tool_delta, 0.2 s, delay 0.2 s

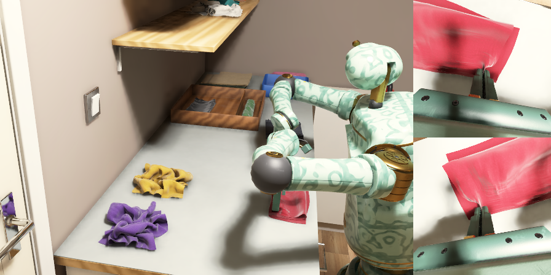R 261 716 1337, -3 100 -1, -22 -2 -98, 2. L 232 717 1163, 0 100 2, -22 2 -98, 2. Base. Camera 740, 1 39 92, 100 -3 0

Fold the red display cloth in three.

R499499501500500500511 L500501501500500500511 B500500500
